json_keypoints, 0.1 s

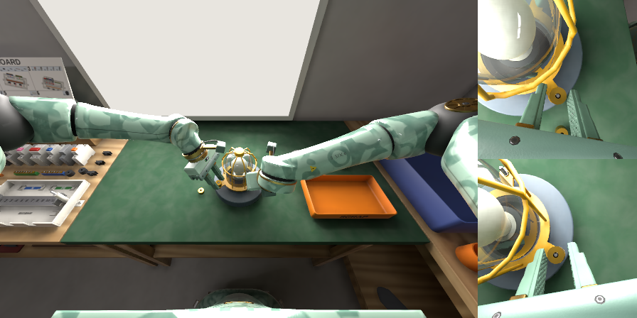R 452 -72 70, 45 5 -89, 13 -99 1, 29. L 459 71 70, -17 -40 -90, -92 39 0, 29. Base. Head 0 49. Camera 162 0 527, 66 0 -75, 0 -100 0
{"right": {"points": [398.1, -78.4, 177.2, 448.4, -48.0, 69.8, 454.7, -96.2, 70.1]}, "left": {"points": [479.4, 118.3, 178.2, 436.9, 80.0, 70.0, 481.6, 61.1, 70.0]}, "base": [0.0, 0.0, 0.000], "head": [-0.001, 0.851]}

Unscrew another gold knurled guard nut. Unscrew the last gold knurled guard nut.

{"right": {"points": [400.8, -88.9, 176.8, 447.8, -61.8, 69.3, 454.9, -80.5, 69.6]}, "left": {"points": [467.1, 123.1, 177.7, 448.7, 73.5, 69.5, 468.4, 70.3, 69.5]}}
